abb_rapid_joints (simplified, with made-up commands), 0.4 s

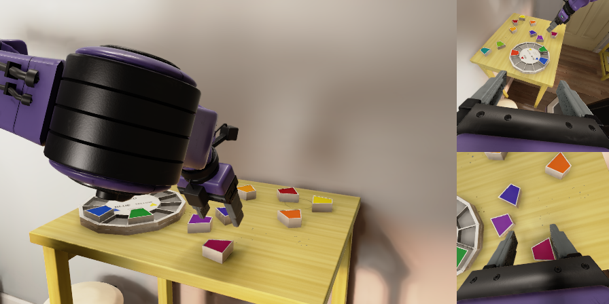R joints 92 123 69 136 38 60 25, 364 -480 68, 51 -15 -85, -29 -96 0, 62. L joints 111 58 71 119 127 45 -68, 448 35 250, 4 -83 -56, -100 1 -10, 94. Torso joints 706. Camera -326 -632 382, 95 19 -27, 20 -98 0
T_ROB_R: MoveAbsJ [91.8,122.5,68.9,135.8,38.1,59.8,25.4], v10, fine, tool0;
T_ROB_R: g_MoveTo 62.2;
T_ROB_L: MoveAbsJ [111.1,57.9,71.2,118.6,127.2,44.8,-68.2], v10, fine, tool0;
T_ROB_L: g_MoveTo 94.0;
Set_torso [706.3];

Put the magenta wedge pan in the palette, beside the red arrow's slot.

T_ROB_R: MoveAbsJ [89.3,130.5,66.5,137.5,42.9,51.5,15.3], v100, fine, tool0;
T_ROB_L: MoveAbsJ [111.2,57.9,71.1,118.8,127.1,44.7,-68.0], v10, fine, tool0;
